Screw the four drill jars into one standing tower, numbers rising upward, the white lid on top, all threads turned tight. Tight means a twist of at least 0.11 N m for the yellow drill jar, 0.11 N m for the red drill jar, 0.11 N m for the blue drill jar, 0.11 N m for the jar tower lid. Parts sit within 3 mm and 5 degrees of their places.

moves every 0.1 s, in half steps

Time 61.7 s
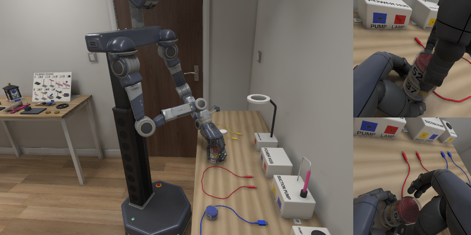C525 R545659493499600500564501423059t514508624i524582625m506582625r490542559l478541553e454620488 L545676494471558424407500536043t516483624i524426625m507425625r490457556l478458551e511616610

R499500503500406500500t501502500r500498505l501500503 L500502500500514500500
R499500503500406500500r500499505l500500503e452504509 L500502500502514499500
R501498502501406497500t500502500r500501503l500500502e472498481 L500502500502516499500
R501498502501404497500r500500502e492492448 L500502500500516500500
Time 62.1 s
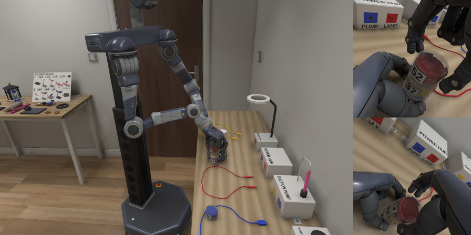C525 R545658494500600499599500483058t515510624i524583625m506583625r490540564l478540557e443621490 L545676494463559428411501546043t516483624i524426625m507425625r490457556l478458551e525610609

R496500501500400500500r500500502l501500501 L500504500501516502500
R494502500501396502500l501500501 L500502500501516502500
R494502502501392502500 L500502500502516499500
R494502502501390502500l500499501 L500502500502516499500
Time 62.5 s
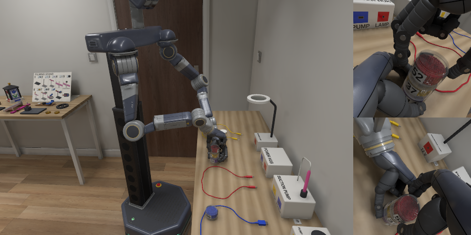C525 R545659494500600499582501557058t515510624i524583625m506583625r490540566l479540559e449615471 L545676494455558433417500556043t516483624i524426625m507425625r490457556l478458551e537602605

R496500501501390504500 L500504500500518500500
R496498501501390502500e604430436 L500502500500518500500
R497496503503390501500 L500502500500518500500
R498496501503390501500e618428491 L500502500500518500500
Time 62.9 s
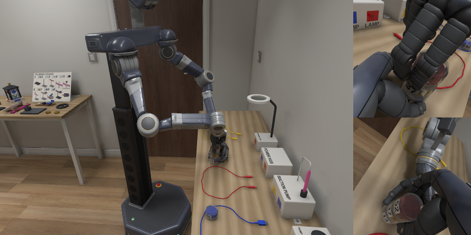C525 R544659494500600499513501599058t515510624i524583625m506583625r490540566l479539559e469601457 L545676494446558439425501566043t516483624i524426625m507425625r490457556l478458551e545594598

R499494503501390502500 L500502500502518499500
R498496501500390500500 L500502500502518499500
R496498501500390500500 L500502500500516500500
R496498499500396500500 L498502501500516500500
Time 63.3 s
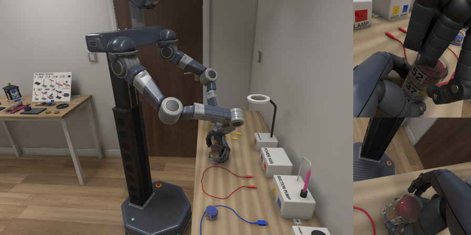C525 R544659494500600499435501576058t515510624i524583625m506583625r490540566l479539559e493588465 L546676494439558446434501575043t516484624i524426625m507425625r490457556l478458551e548590590

R497498499501408502500 L497502499502516499500e500496472
R497498499501428502500 L497502499502512499500
R498498501500462500500
hold
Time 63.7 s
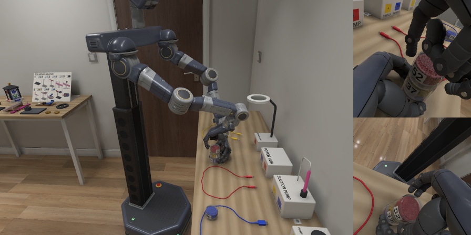C525 R544658494500600500406500534058t515510624i524583625m506583625r490540566l479539559e502583474 L546676494435558451440501580043t516483624i524426625m507425625r490457556l478458551e549589587

hold
hold
R497498499500502500500t500505500i500494500m500495500 L496502501500502500500
R497498499500504500500
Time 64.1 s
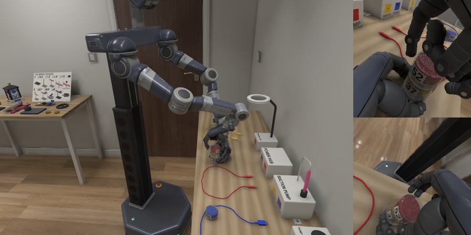C525 R544658494500600499406500534056t515511624i524582625m506582625r490540566l479539559e502583474 L546676494435558451441501580043t516483624i524426625m507425625r490457556l478458551e548589587

R497498499500506500500t500505500m500495500
Rt500504500i500495500m500495500
R496500501t500504500m500495500
Rt500499500i500496500m501500500
Rt500504499i500499500m500499499
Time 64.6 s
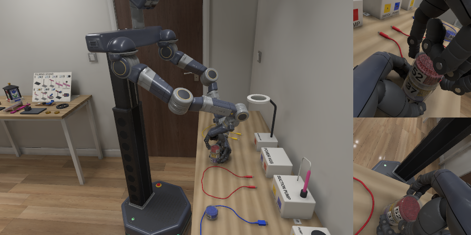C525 R544658494499600499407500536046t515514624i524575625m506576625r490540566l479539559e501583474 L546676494435558452441501581043t516483624i524426625m507425625r490457556l478458551e548589586

Rt501512499i499497500m500495499r500500497l500501498
R497500499499506498500t501519497i499493499m500492498l501500497
R498500501499532498500t501519497i499492499m500491498r500500497l501501497e491502480 L496502501502496499500t500469492
R496500501500562500500t501519496i499490498m500489497r500500497l501501498 L494502502502490499500
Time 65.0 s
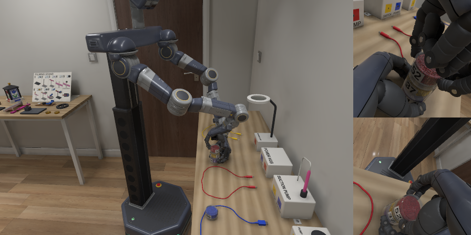C525 R544658494500600499414500551043t515517624i524575625m506576625r490540563l479540556e500584472 L546676494436559451439500579043t515483624i524426625m507425625r490457556l478458551e549589587

R498500501500584500500r500500497l500500498 L494502502500486500500
R498500501499598498500r500500497l500500498 L494502502500484500500
R498500501499604498500r500500497l500500498e411548443 L494504502500484500500
R500500500499604498500 L492504503500484500500
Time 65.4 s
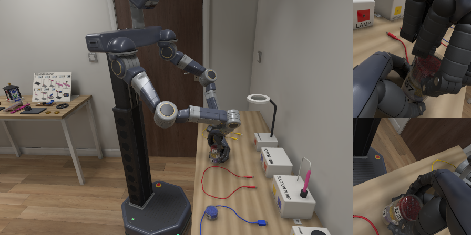C525 R545659494500600499462501593043t515517624i524574625m507575625r490540560l479540554e485592460 L546676494441558444432500573043t515483624i524426625m507425625r490457556l478458551e547591593

R500500500499604498500m499490498r500501498l500501498 L492504503500484500500
R499500498499606498500e395556492 L492504503500484500500
R499502498500606500500 L492504503500484500500
R500502500500604500500r499501498l500501499 L491504505500482500500
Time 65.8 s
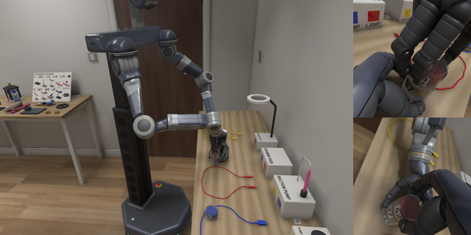C525 R545659494499600500549501587043t516517624i524575625m506575625r490541558l478541552e462605458 L545676494449558437422500563043t515483624i524426625m507425626r490457556l478458551e543596600

R502502499497604499500 L491504505502482499500
R501502497497606499500 L493504505502484499500
R501500497499606498500r500502499l500500499 L493504505500484500500
R503500497500604500500 L493504505500484500500
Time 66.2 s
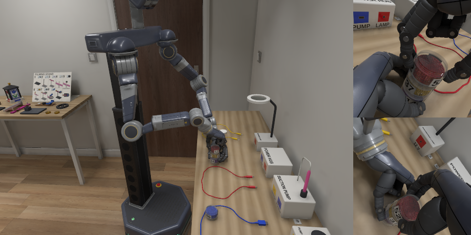C525 R545659494500600501597500526043t517516624i524574625m506575625r490543556l478542551e445617474 L545675494457558431415500553043t515483624i524425625m507425626r490457556l478458551e535604606

R503500497498602501500 L495504504500484500500
R501500496496598501500e501514566 L495504504500484500500
R499502496498594501500t499520497i499492499m500492498 L495504504499486498500
R497502497498592501500 L494504502501486497500
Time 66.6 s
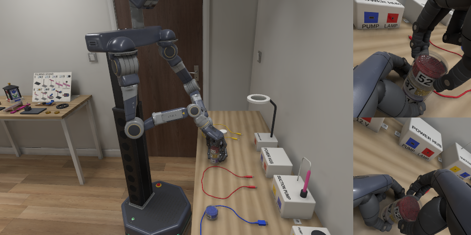C525 R545659494499600501593501463043t516516624i524573625m506574625r490543556l478542551e444621488 L545675494464558427410500544043t516483624i524425625m507425626r490457556l478458551e523611610

R498502494496596499500 L494504502502484499500
R498502494496600499500 L495504504500484500500
R499500496498598501500 L497504503500484500500
R499500498499590503500 L497504503502486499500
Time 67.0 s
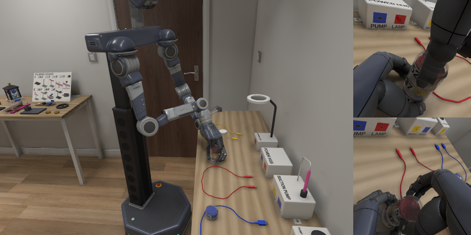C525 R545659493501600501537500407043t513515624i524573625m506574625r490543556l478542551e461617484 L544676494473558423406500533043t515483624i524426625m507425626r490457556l478458551e508617609

R499500498499574503500 L499502504502488499500
R497500499499556503500t505521497i499494499 L499502504500490500500
R497498499499538503500 L499502504500492500500
R498498501
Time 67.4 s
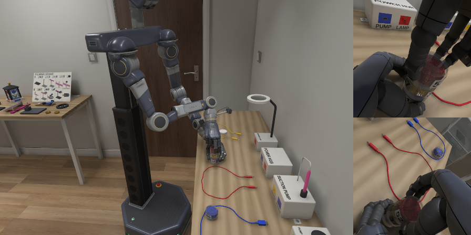C525 R545659493501600500502500400043t511515624i524572625m506574625r490543556l478542551e473613487 L544675494477558422404500528043t515483624i524426625m507425626r490457556l478458551e499620607

Rt508521497
hold
Rt508522496
Rt504511499i499497499m500496499
